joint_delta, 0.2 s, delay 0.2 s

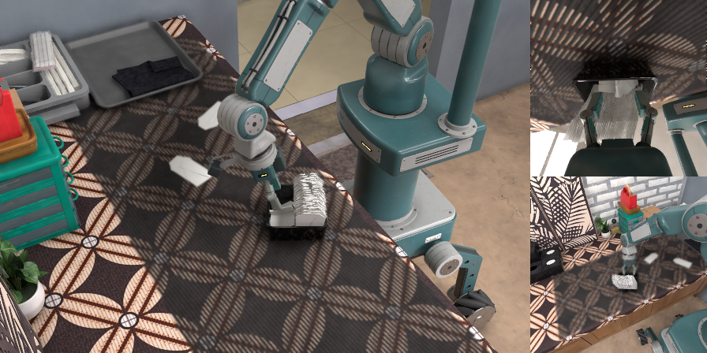R joints -24 33 99 16 60 38, 443 246 66, -27 13 -95, -39 -92 -2, 45. Base. Camera 816 1067 955, -29 -67 -68, -92 40 0

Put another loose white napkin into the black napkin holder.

R575420548455517517499 B500500500
